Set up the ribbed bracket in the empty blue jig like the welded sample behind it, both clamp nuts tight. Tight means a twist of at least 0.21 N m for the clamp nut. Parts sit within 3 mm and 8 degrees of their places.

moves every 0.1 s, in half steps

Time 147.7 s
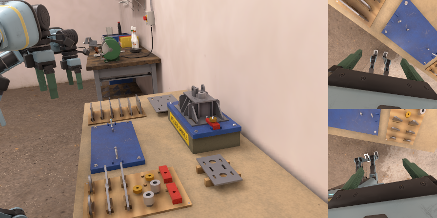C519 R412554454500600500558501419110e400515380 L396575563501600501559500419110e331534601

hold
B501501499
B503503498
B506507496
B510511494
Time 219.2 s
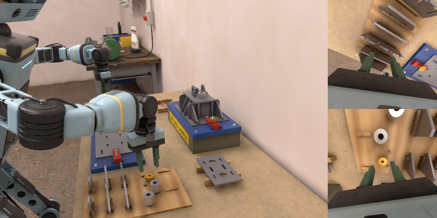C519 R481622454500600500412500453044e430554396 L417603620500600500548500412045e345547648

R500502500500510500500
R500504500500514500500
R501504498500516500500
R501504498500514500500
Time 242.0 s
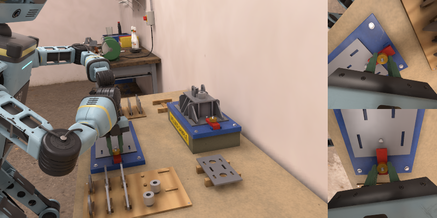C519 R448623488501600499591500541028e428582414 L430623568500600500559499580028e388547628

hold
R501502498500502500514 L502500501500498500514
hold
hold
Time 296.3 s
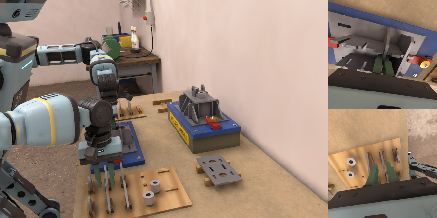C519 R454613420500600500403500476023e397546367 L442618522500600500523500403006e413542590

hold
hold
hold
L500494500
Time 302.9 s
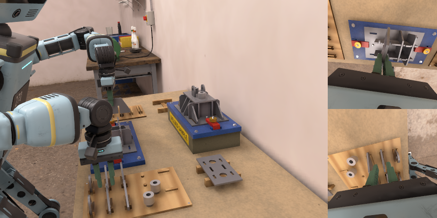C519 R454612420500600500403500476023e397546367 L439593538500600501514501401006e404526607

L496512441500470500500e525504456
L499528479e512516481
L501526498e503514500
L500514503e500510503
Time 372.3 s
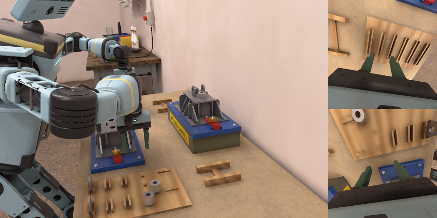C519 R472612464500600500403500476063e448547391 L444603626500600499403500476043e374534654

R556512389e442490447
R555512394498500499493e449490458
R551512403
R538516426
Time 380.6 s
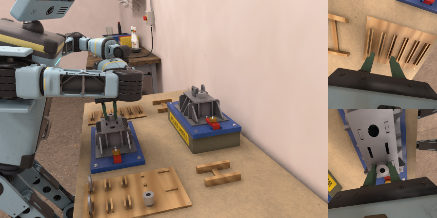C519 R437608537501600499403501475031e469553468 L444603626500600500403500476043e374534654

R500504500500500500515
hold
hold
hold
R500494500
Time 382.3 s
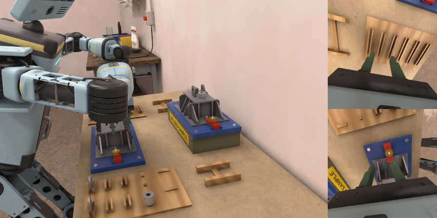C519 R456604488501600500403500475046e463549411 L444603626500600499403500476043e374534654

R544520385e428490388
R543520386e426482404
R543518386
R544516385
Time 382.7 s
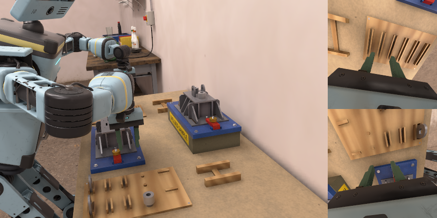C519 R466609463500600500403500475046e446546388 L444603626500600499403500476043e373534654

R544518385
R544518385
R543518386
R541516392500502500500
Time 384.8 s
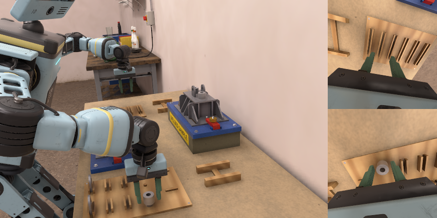C519 R482629421500600500403500476046e426546375 L444603626500600500403500476043e374534654

hold
hold
R500500500500500500460
R500500500500500500460
R500500500500500500460
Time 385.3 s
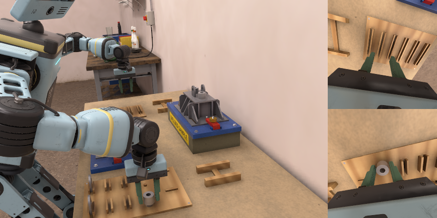C519 R482629421500600500403500476031e427546375 L444603626500600500403500476043e374534654

R500500500500500500469
hold
hold
R500488500
R500472500
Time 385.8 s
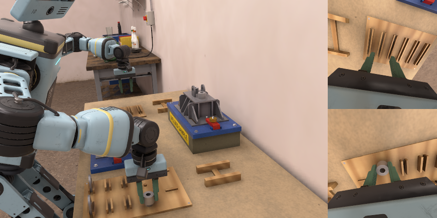C519 R482628421500600500403500476031e426546375 L444603626500600500403500476043e374534654

R500444503
R495426513
R479440550
R464466588e529494512
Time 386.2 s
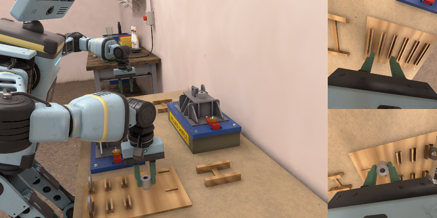C519 R480616426500600500403500476031e425544374 L444603626500600500403500476043e374534654

R456478608
R455480609
R455482609
R455482609
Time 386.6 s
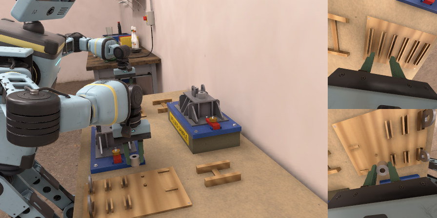C519 R470611450500600499403500476030e437545381 L444603626500600500403500476043e374534654

R455482609500498500500
R455480609
R455480609
R455480609e576504598
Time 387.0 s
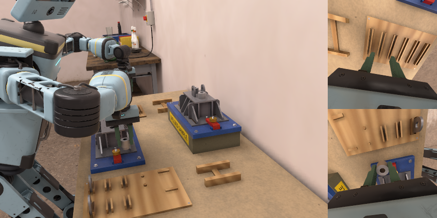C519 R461607470501600499403500475030e454548397 L444603626500600500403500476043e374534654

R455480609e572500610
R455480609e564502616
R453482608e553504623
R455478607
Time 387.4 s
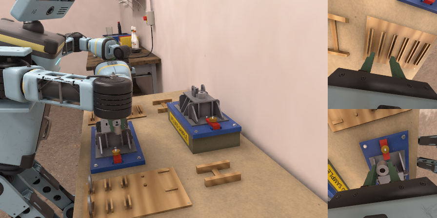C519 R450603497501600499403501475030e468548423 L444603626500600500403500476043e374534654

R459480598
R466486583
R478500551
R489514524
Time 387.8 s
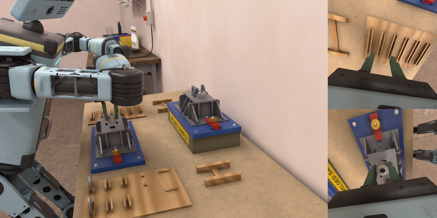C519 R442600515501600499403501475030e472549444 L444603626500600499403500476043e374534654

R497518508
R499514502
R500508500
hold
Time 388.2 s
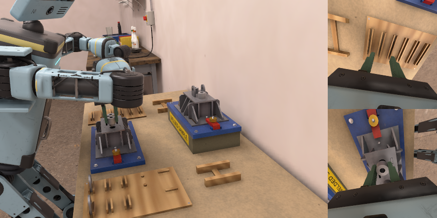C519 R442603516501600499403501475031e472551445 L444603626500600500403500476043e374534654

hold
hold
R500502500493500499500
R500504500487500497500
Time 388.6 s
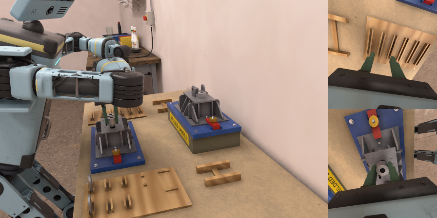C519 R442604516502600496403500475030e472551446 L444603626500600500403500476043e374534654

R499506502485500496500
R499506502485500496500
R499504502
R500504500
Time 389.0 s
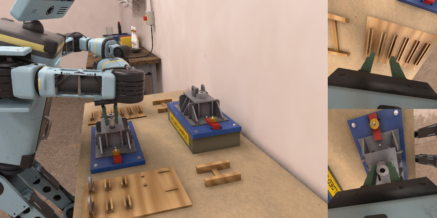C519 R442605516504599488403501475030e472550452 L444603626500600500403500476043e374534654

R498504499
hold
R502502501
R503502502
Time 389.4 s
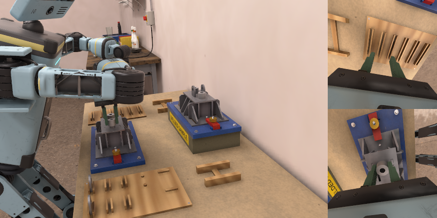C519 R442606516504599488403501475030e472550452 L444603626500600500403500476043e374534654

R499500502
R494500501
R499500502
R506500502
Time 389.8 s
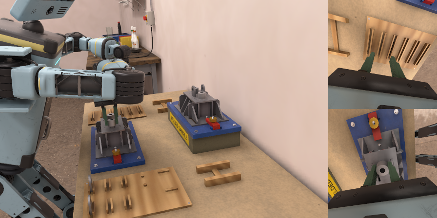C519 R441606516504599488403501475030e472551453 L444603626500600500403500476043e374534654

R503500502502500501500
R496500502504500501500
R497500500509500502500
R500500500513500503500
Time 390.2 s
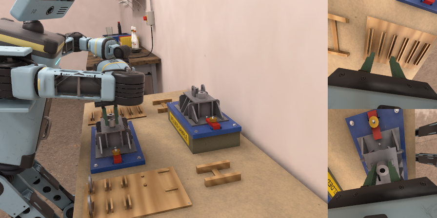C519 R441606516503600492403501475030e472551451 L444603626500600499403500476043e374534654

R501500498515500504500
R502502497513500503500
R501504498
R500506500
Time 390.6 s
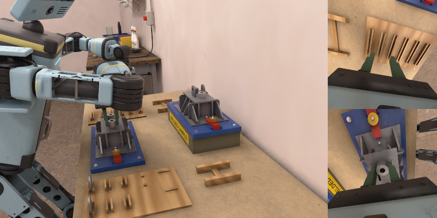C519 R442607516501600499403501475030e471553445 L444603626500600499403500476043e374534654

R500508500
R500506500
hold
R498502499
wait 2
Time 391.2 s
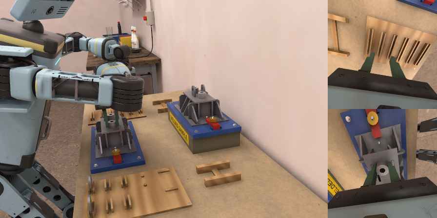C519 R442608516501600499403501475030e471553445 L444603626500600499403500476043e374534654

R500504500499500502515
hold
hold
R500500500
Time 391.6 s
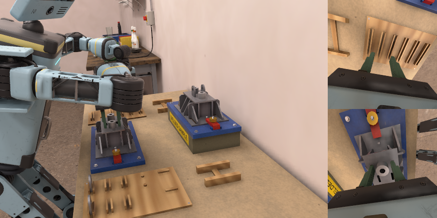C519 R442609516500600499403500475045e471554445 L444603626500600500403500476043e374534654

R500496500
R500486500
R501476496
R507474472
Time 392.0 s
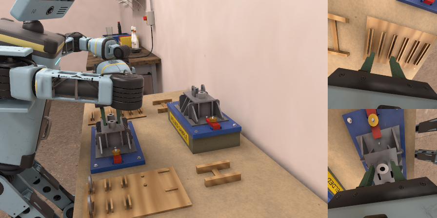C519 R442605515501600499403500475045e472552445 L444603626500600499403500476043e374534654

R516478444501500498495e498478435
R525492413e486482400
R528504393500500500496e471490375
R532508385
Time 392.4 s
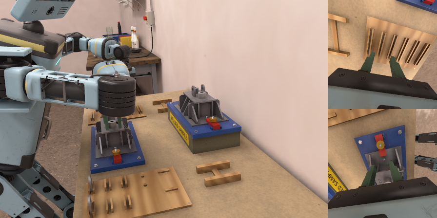C519 R447604495501600500403501475037e468549424 L444603626500600499403500476043e373534654

R532508385499500502497
R529508385
R529508385498500499497
R532508385
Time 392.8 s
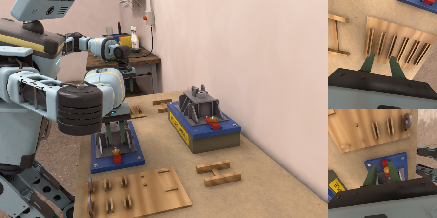C519 R454605470500600500403500475031e453547396 L444603626500600499403500476043e374534654

R532508385500502500496
R532508385
R530508384499500502497
R530506384
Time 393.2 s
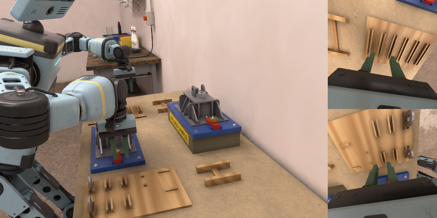C519 R461607444499600500403499476024e430544377 L444603626500600499403500476043e374534654

R529506388
R526508399
R523510416
R514518450
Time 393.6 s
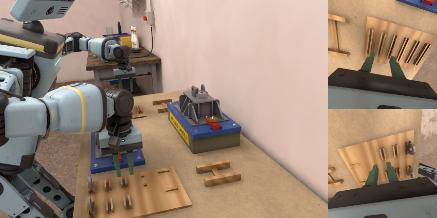C519 R467609424499600500403499476024e415540370 L444603626500600499403500476043e374534654

R505524481498500499497
R501522496
R500516500
hold
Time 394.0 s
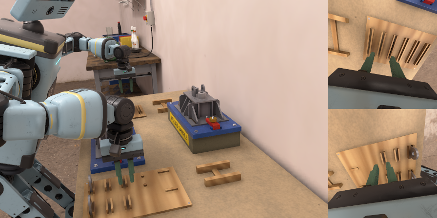C519 R467614423500600499403499476021e414540369 L444603626500600499403500476043e374534654

hold
hold
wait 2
B496500500
B484501500
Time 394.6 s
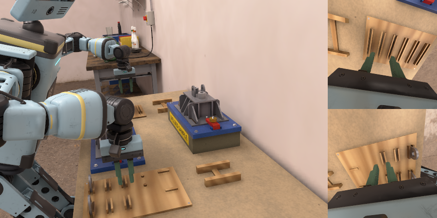C519 R466614423499600499403499476021e414540369 L443603625500600499403500476043e373534654

B468502500
B455502501
R491496498 B450502501
B454502500
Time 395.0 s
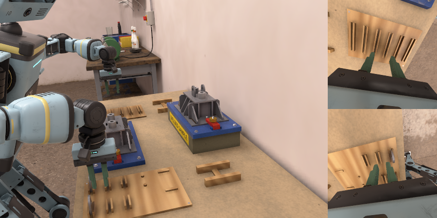C519 R446613419500600499403500476021e397540366 L422603622500600500403500476043e356534651

B465502500
B481501500
hold
hold
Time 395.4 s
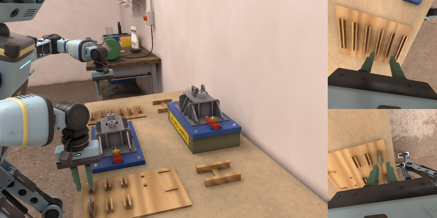C519 R439613418500600499403500476021e387540364 L416603620500600500403500476043e345534649

hold
hold
hold
hold
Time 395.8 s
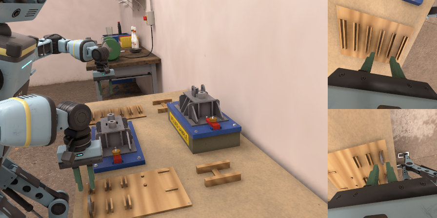C519 R440614418500600499403500476021e387540364 L416603621500600500403500476043e346534649

hold
hold
hold
hold
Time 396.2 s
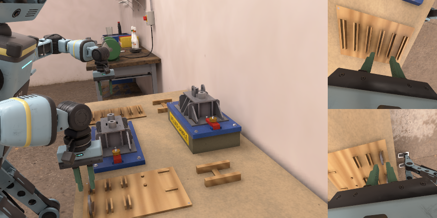C519 R440614418500600499403500476021e387540364 L416603621500600500403500476043e346534649

R501508498
R502520494
R501532496
R500540497
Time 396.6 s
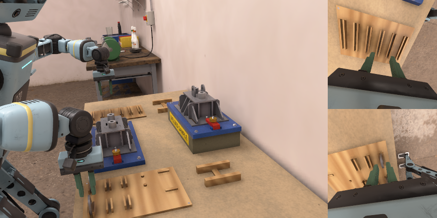C519 R440619417500600499403499476021e388541365 L416603621500600500403500476043e346534649

R501542498
R500540500
R500530500
R500518500
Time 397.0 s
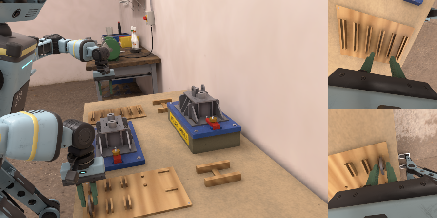C519 R440626417500600499403499476021e390543365 L416603621500600500403500476043e346534649

R500508500
hold
hold
R500500500500500500479
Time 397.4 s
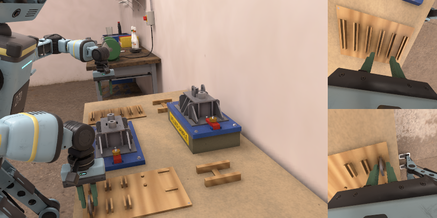C519 R440627417500600500403500476020e390543365 L416603621500600500403500476043e346534649

hold
hold
hold
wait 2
R500488500
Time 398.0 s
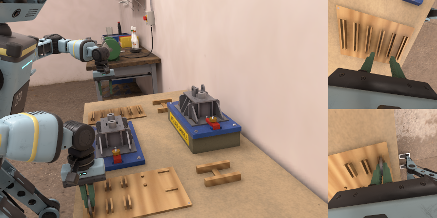C519 R440627417500600500403500476006e390543365 L416603621500600500403500476043e346534649

R500470500
R500444503
R500428513
R501440554
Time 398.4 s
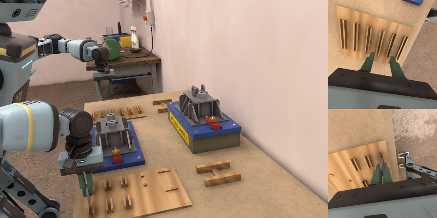C519 R440616418500600500403500476006e388541365 L416603620500600500403500476043e346534649

R503462596
R506474616
R507476617e598522554
R504478618e599514562
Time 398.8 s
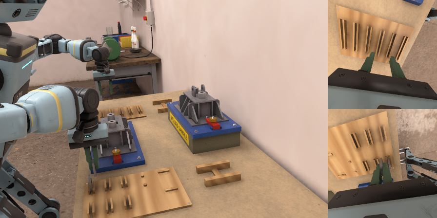C519 R441609441500600499403500476006e406546373 L416603621500600500403500476043e346534649

R503478616
R504476618
R504476618
R504476618
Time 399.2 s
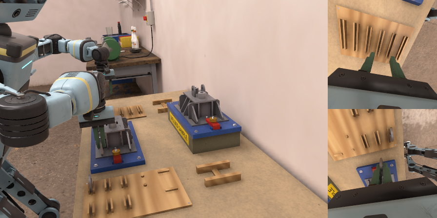C519 R442604467500600499403500476006e426549392 L416603621500600500403500476043e346534649

R506476616e569498603
R504476615e561492606
R503476616
R503476616
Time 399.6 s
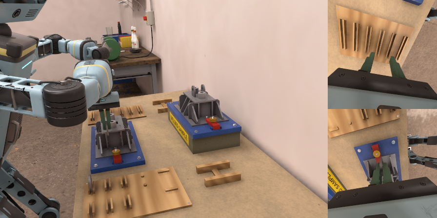C519 R442599493500600498403500476006e440548416 L416603621500600500403500476043e346534649

R504474618
R506476616
R504480612
R503500594501498498500
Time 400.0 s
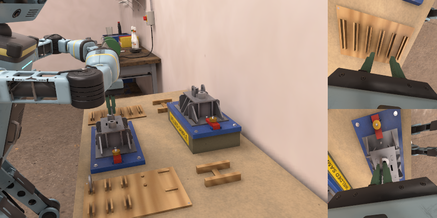C519 R443593518501600498403500476006e445546442 L416603621500600500403500476043e346534649

R501522570
R502534537
R503534510
R501526498
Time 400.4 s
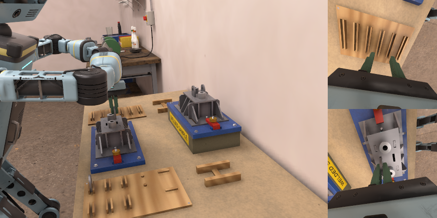C519 R443599528501600498403501475006e445549451 L416603621500600500403500476043e346534649

R501516498
R500508500
hold
hold
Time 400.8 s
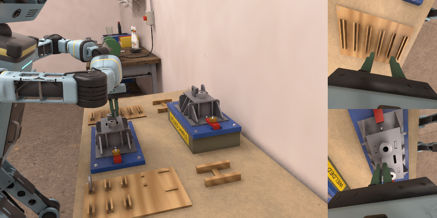C519 R444602528501600499403501475006e445550451 L416603621500600500403500476043e346534649

hold
hold
R503502500502500501500
R506506499
R504508501
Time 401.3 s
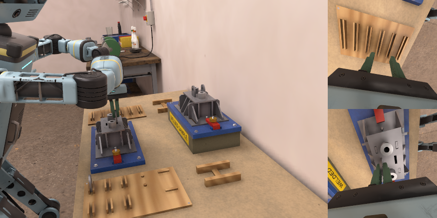C519 R444602528501600499403501475006e445551450 L416603621500600499403500476043e346534649

R500506500
R497504500
hold
R502502501
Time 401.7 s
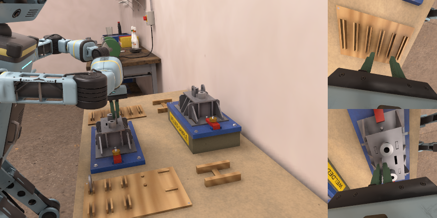C519 R444603528501600499403501475006e445551450 L416603621500600500403500476043e346534649

R504502501
hold
R502502501500504500500
R498502499
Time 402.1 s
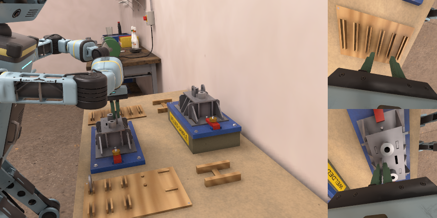C519 R444604528501600499403500477006e444551451 L416603621500600500403500476043e346534649

R496502499
R496500499500498500500
R498500499500496500500
R500502500
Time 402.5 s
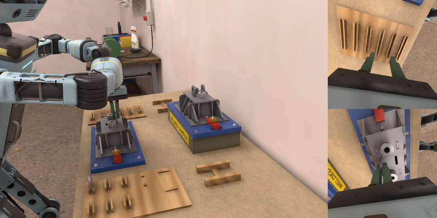C519 R444604528501600500403501475006e445551450 L416603621500600499403500476043e346534649

R503502500
R503504500
R500506500
hold
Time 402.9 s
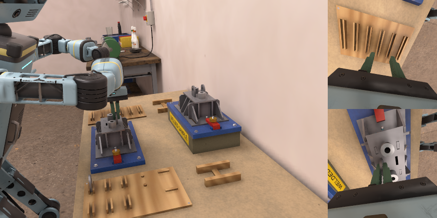C519 R444605528501600499403501475006e444552450 L416603621500600500403500476043e346534649

hold
R498504499500500500514
hold
R500502500
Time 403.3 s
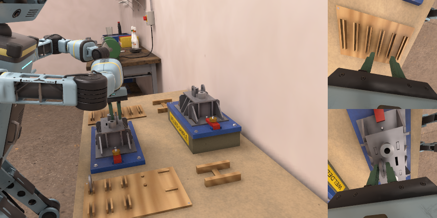C519 R444605528501600499403501475020e444552450 L416603621500600500403500476043e346534649

hold
R500496500
R500488500
R501474498
R499454489
